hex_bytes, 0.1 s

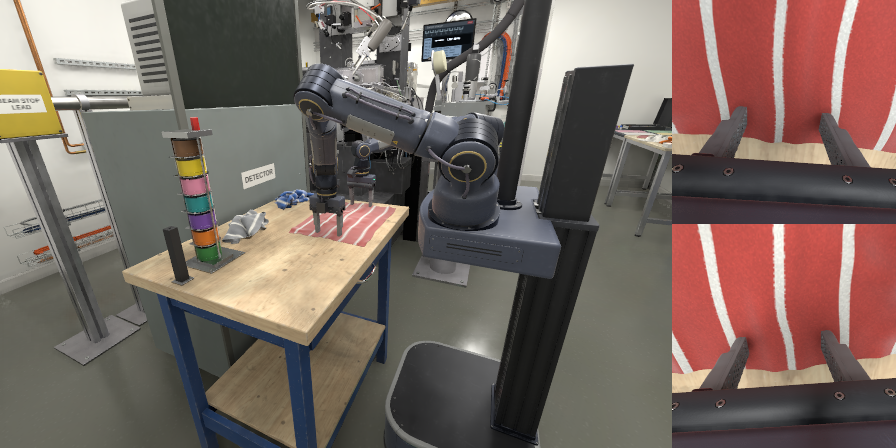R 95 408 1259, 0 100 0, -90 0 45, 72. L -38 408 966, 0 100 0, 90 0 -44, 72. Base. Camera 1247, -1 37 93, 100 3 0

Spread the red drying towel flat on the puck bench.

8008008008008008008B48008057FD8008008008B2800800800
